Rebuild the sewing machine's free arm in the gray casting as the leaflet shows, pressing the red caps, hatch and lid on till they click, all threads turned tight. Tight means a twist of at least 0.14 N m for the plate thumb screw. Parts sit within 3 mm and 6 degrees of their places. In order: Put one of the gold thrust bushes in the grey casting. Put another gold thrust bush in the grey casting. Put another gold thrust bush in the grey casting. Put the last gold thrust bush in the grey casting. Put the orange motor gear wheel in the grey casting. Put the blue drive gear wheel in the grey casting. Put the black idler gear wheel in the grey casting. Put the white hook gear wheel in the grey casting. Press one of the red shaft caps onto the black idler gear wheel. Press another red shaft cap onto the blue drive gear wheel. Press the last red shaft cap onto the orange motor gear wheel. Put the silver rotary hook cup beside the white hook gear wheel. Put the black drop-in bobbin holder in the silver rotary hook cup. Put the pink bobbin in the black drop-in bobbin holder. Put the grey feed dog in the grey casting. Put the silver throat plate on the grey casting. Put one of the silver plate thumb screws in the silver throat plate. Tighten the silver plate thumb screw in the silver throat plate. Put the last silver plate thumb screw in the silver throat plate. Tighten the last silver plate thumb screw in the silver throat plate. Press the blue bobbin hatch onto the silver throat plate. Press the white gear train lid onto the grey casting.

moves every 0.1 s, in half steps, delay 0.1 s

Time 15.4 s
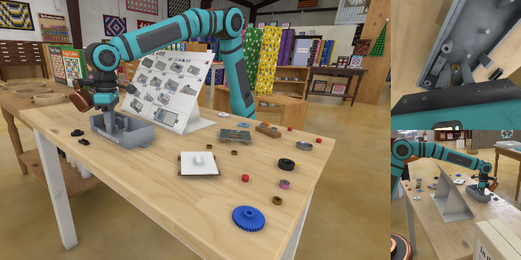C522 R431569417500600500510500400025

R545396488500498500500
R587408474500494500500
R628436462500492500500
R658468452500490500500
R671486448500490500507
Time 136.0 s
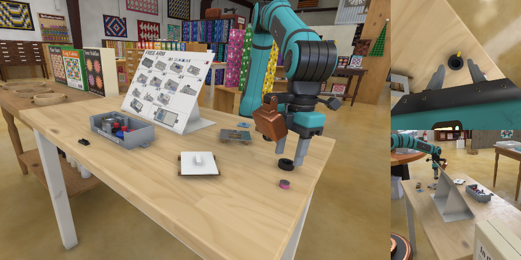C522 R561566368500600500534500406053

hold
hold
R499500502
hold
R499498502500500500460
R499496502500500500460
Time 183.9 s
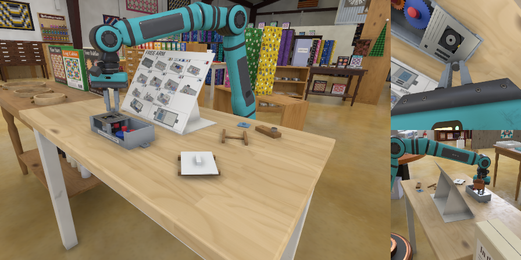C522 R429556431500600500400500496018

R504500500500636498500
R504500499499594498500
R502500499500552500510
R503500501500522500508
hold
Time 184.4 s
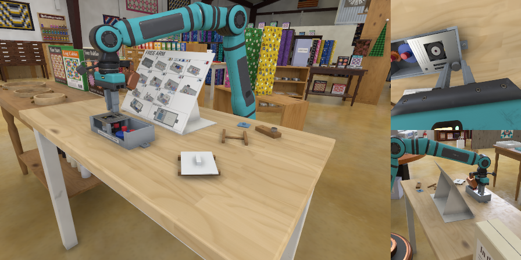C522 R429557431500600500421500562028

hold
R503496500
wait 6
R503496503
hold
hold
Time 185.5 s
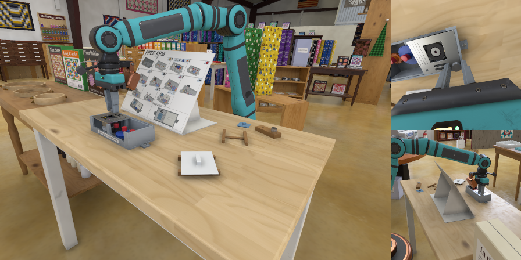C522 R429557431500600500422500562026

R501496502500456500500
R501496502500410500500
R503496500500370500500
R503498501500354500500
R502498499500348500500
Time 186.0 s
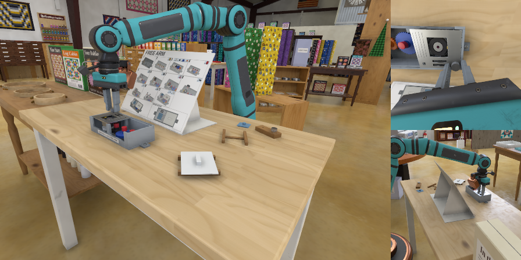C522 R429556431500600500403500525026

R502498500500346500500
R502498500500344502500
R502496500500344502500
R504496502499344502500
R503496500499344502500
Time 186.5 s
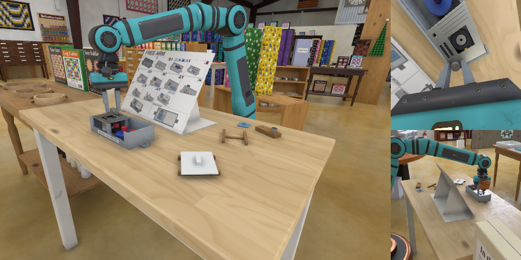C522 R429556431500600500427500432026

R503498500498346501500
R503498501500346500500
R503498501500346500500
R502496502500344500500
R502496500498344500500
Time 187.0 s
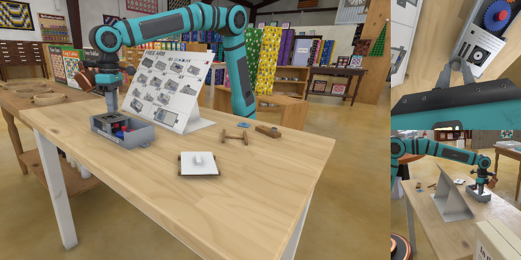C522 R429556431500600500508500400026

R502496501498344499500
R502496501498344499500
R502498501499344502500
R503498500498344501500
R503498501498346501500
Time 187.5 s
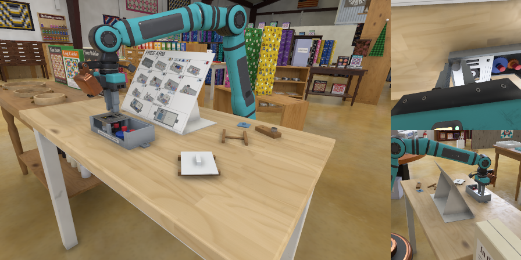C522 R429556431501600500589499454026

R502496501500346500500
R502496500500346500500
R502496500500344500500
R502498501500344500500
R502498501500344500500
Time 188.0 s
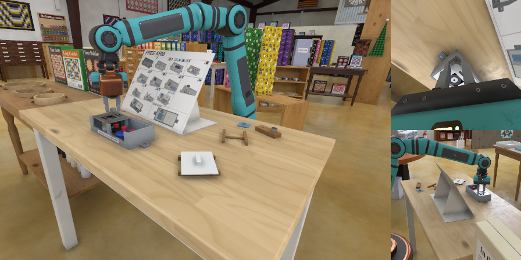C522 R429556431500600500587500550026

R503498500500344500500
R503496500500344500500
R503496501500346500500
R502496501500366500500
R502498500500408500500
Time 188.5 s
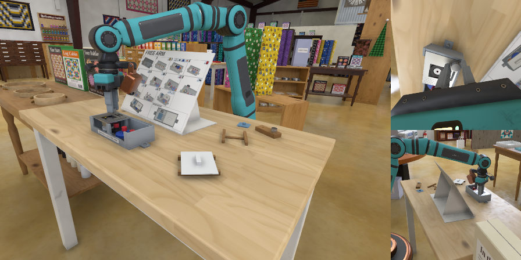C522 R429556431500600500494500600026

R502498500500450500474
hold
hold
hold
hold
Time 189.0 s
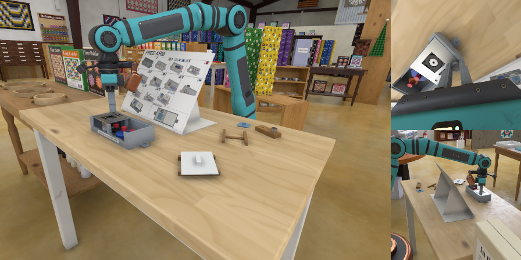C522 R429556431501600500464500593018

hold
R502498501500544500500
R502498501500588500500
R502498501500628500500
R502498500500646500500
R502498500500652500500
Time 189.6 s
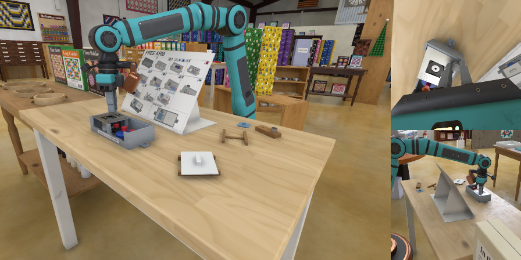C522 R429556431501600500505500600018

R502498502500654500500
R503498501500656500500
R503498501500656500500
R503498500501656499500
R503498500501656498500
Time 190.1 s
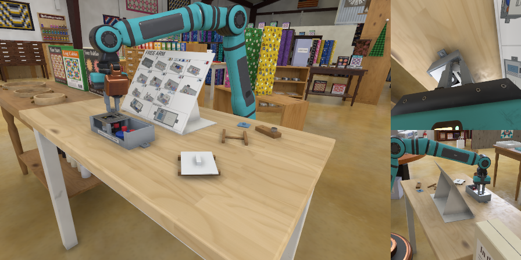C522 R429556431500600499587500550018

R502498501501656498500
R502498500500656500500
R502498500500654500500
R502498500502654500500
R502498499502656499500
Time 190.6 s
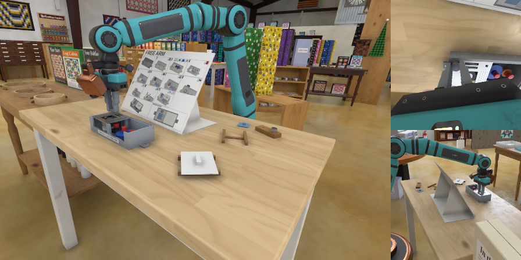C522 R429557431501600500583499445018

R503498501502656499500
R501498501501656501500
R502498501502656501500
R502498501502656501500
R502498500502656500500
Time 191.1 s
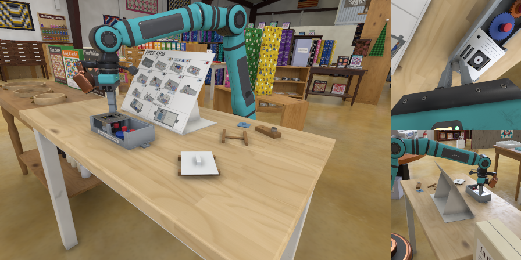C522 R429557431501600499497499400018

R502498500502654500500
R502498501502654500500
R501498502502654499500
R501498502502656499500
R501498501501656499500
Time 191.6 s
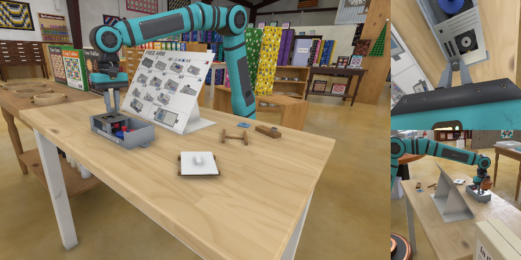C522 R429557431500600499414500448018

R502498501501656498500
R502498501501656498500
R502496502502656498500
R502496502502636498500
R502496501501592498500
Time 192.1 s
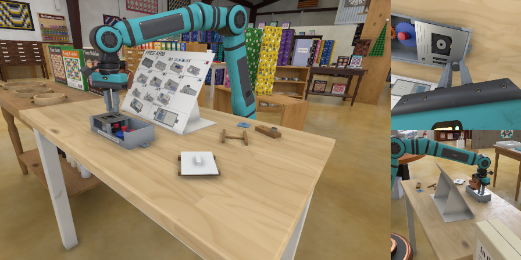C522 R429557431500600500407500536018

R503496501500550500510
R503496501500520500508
hold
R503498500
hold
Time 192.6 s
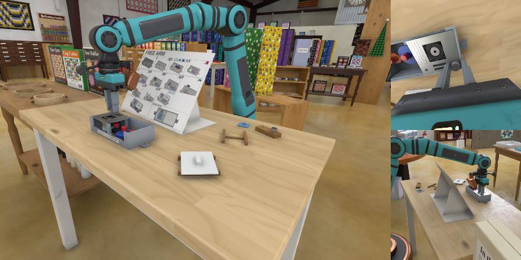C522 R429557431500600500422500563026

hold
R503498500500456500500
R503496500500410500500
R503496500500370500500
R503496501498354501500
R503498501498348501500
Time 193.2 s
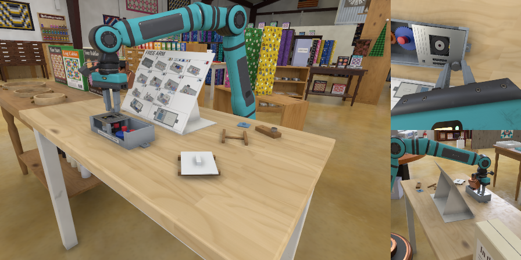C522 R429557431501600500403500525026

R502498502498346500500
R502498500500344502500
R502496500500344502500
R503496499499344502500
R503496500499344502500
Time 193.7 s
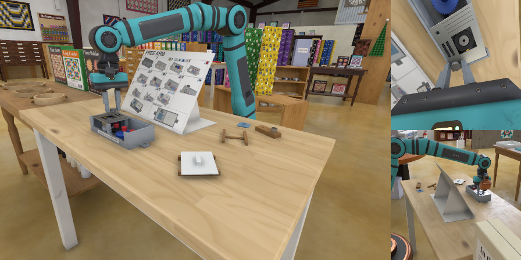C522 R429557431500600500434500425026

R503498500500346500500
R503498501500346500500
R503498501500346500500
R502496502498344500500
R502496502498344502500
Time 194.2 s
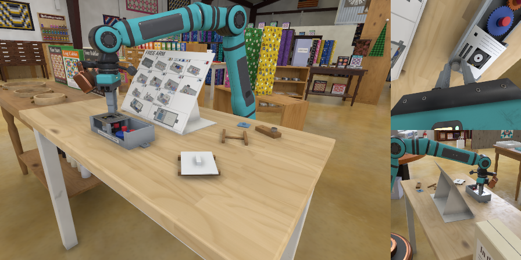C522 R429557431501600500518500402026

R502496501498344501500
R502498501499344502500
R503498500500344500500
R503498500500344500500
R503496501500346500500
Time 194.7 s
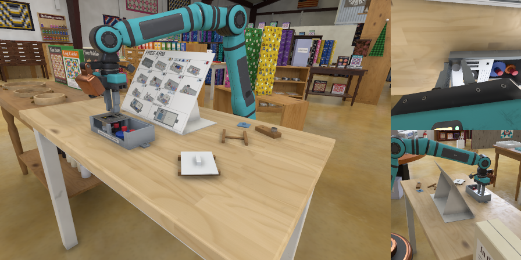C522 R429557431500600500596500473026

R502496501500346500500
R502496500500346500500
R502498500500344500500
R502498501500344500500
R502498501500344500500
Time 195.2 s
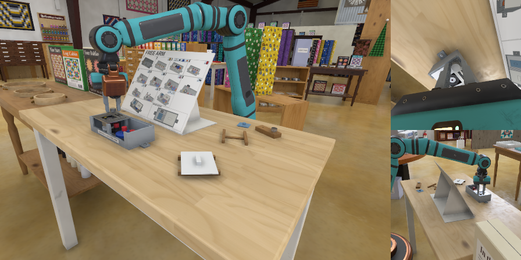C522 R429557431500600500581500559026

R501496501500344500500
R503496500500344500500
R502496499500346500500
R502498500500366500500
R502498500500408500500
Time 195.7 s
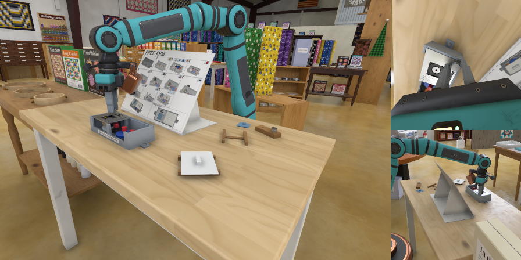C522 R429557431500600500494500600026

R502498500500450500473
hold
hold
hold
hold
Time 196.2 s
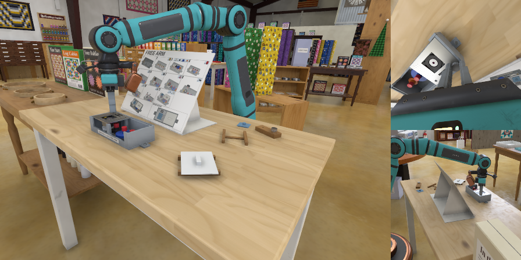C522 R429557431500600500464500593018

hold
R504496501500544500500
R504496501500588500500
R504496501500628500500
R504496501500646500500
R502496500500652500500
R502496502500656500500
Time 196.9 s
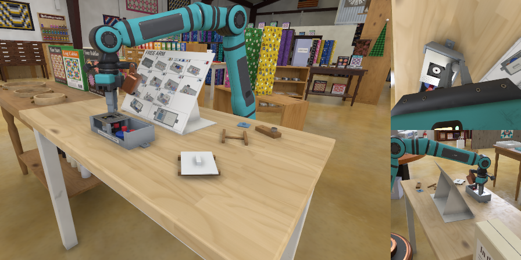C522 R429557431500600500515500599018

R503496501500656500500
R503496501502656499500
R503496500501656499500
R503496500501654498500
R502496501500654500500
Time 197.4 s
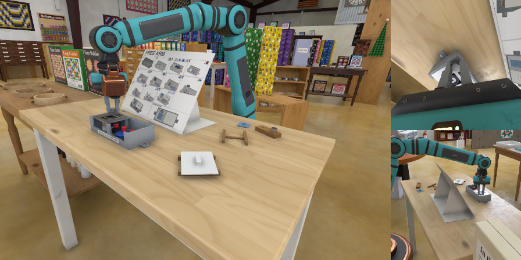C522 R429557431500600500591500540018

R502496500500656500500
R502496500500656500500
R502496500500656500500
R502496499500656500500
R502496499500656500500
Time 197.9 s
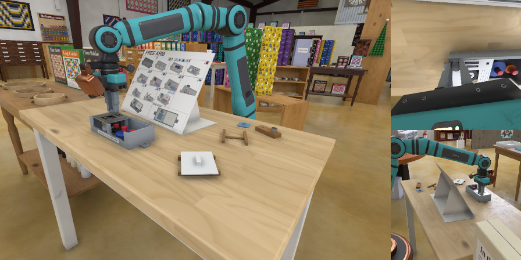C522 R429557431501600500583499444018

R501496501500656500500
R502496501500654500500
R502496501502654501500
R502496500502654500500
R502496500502656500500
